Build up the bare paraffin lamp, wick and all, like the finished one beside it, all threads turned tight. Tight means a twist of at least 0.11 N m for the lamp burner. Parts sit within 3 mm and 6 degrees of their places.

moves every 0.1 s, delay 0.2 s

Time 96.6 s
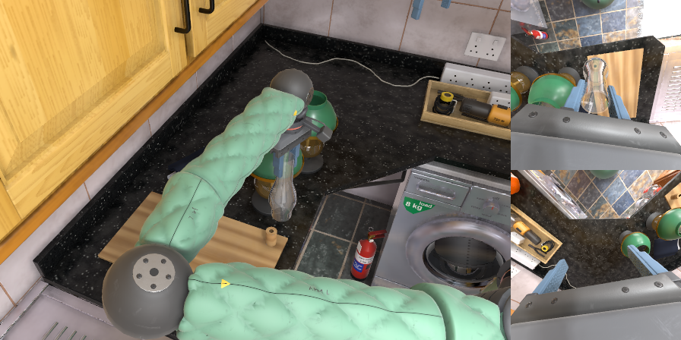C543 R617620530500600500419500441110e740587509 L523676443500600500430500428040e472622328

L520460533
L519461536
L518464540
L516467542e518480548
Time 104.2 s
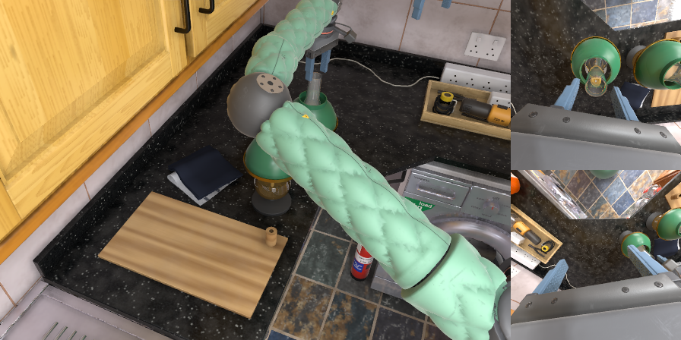C543 R617620530500600500419500441110e740587508 L549668534500600500430500429058e507612413

L518490468
L520494465e493495488
L521496464e494494488
L521496465
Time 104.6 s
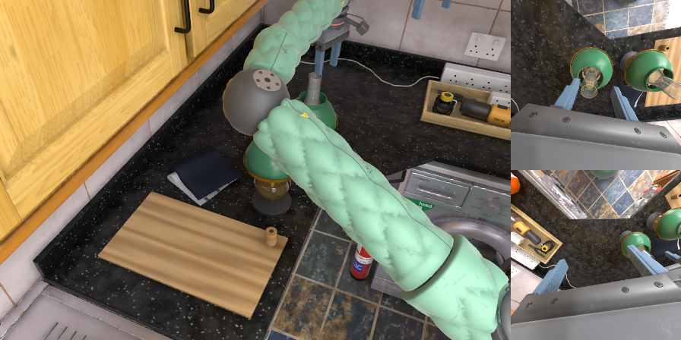C543 R617620530500600500419500441110e740587508 L555660525500600500430500429058e505608407

L521496466
L518496471
L513497478
L507498488500500500500
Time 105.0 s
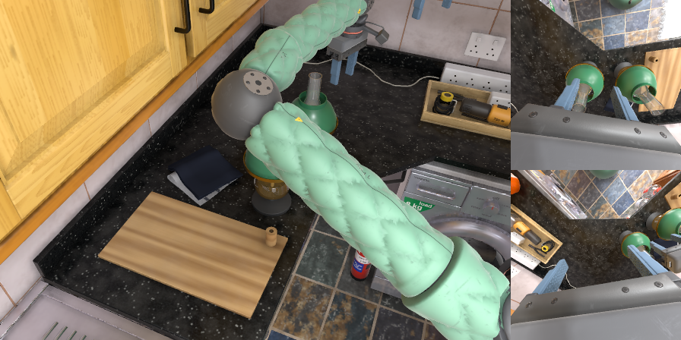C543 R617620530500600500419500441110e740587508 L564659510500600500430500429058e501604399

hold
L500499498
hold
hold
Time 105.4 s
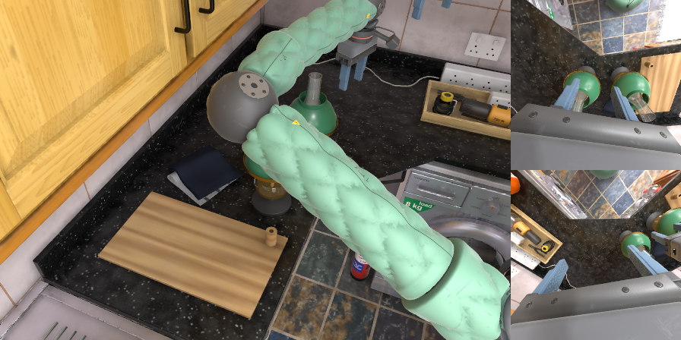C543 R617620530500600500419500441110e740587509 L567658505500600500430500428058e500603397

hold
hold
hold
hold
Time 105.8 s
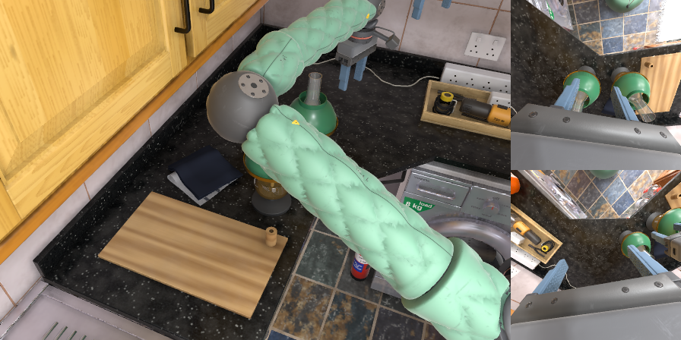C543 R617620530500600500419500441110e740587509 L567658505500600500430500428058e500603397

hold
hold
hold
hold
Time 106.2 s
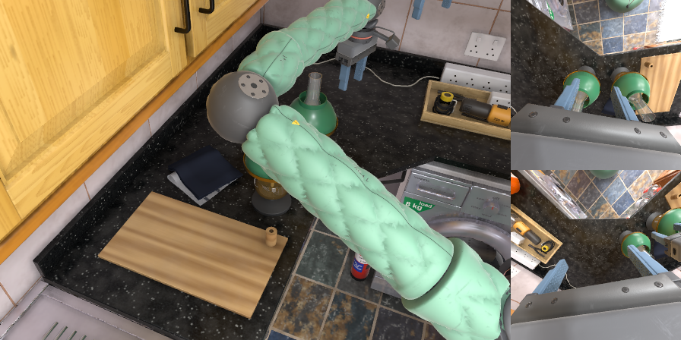C543 R617620530500600500419500441110e740587509 L567658505500600500430500428058e500603397

done
